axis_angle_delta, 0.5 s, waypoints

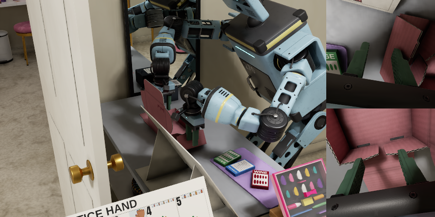R 548 -56 73, 2 1 -100, 99 15 2, 55. L 523 245 69, 0 1 -100, 13 -99 -1, 37. Base. Camera 1030 1490 875, -27 -85 -44, -95 32 -3

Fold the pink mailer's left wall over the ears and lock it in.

right position: -0.1 0.0 -1.5; rotation: -0.33 0.93 0.13 0.9; gripper: 5.7
left position: 0.1 -2.8 1.8; rotation: -0.99 -0.12 0.00 12.3; gripper: 7.0
base: 0.0 0.0 0.0
